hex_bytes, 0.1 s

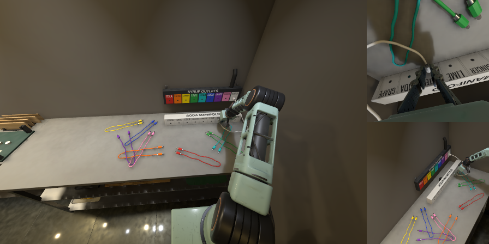R 314 708 746, -4 87 49, -100 -1 -6, 15. Base. Head -4 44. Camera 757, 0 69 72, 100 0 0

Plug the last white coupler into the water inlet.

7FB801804800800800FFF800800800800800
